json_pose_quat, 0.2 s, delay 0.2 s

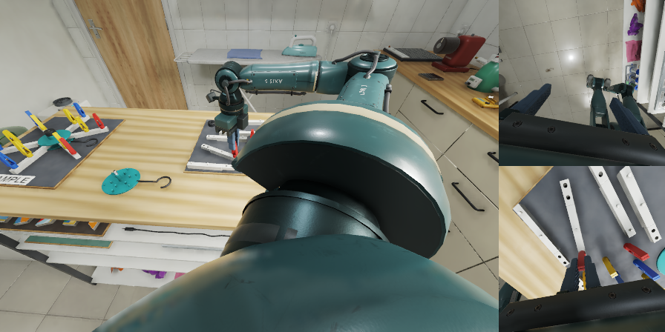R 316 -487 77, 1 0 -100, -4 -100 0, 12. L 292 320 165, 0 0 -100, 0 -100 0, 110. Base. Head -65 45. Camera 64 -74 455, 30 -64 -70, -90 -43 0
{"right": {"position": [0.316, -0.487, 0.077], "rotation": [0.000, -1.000, 0.018, -0.007], "gripper": 0.012}, "left": {"position": [0.292, 0.320, 0.165], "rotation": [0.001, 1.000, 0.000, 0.001], "gripper": 0.110}, "base": [0.000, 0.000, 0.000], "head": [-1.128, 0.781]}

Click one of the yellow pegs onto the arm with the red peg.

{"right": {"position": [0.315, -0.487, 0.079], "rotation": [0.000, -1.000, 0.019, -0.007], "gripper": 0.024}}
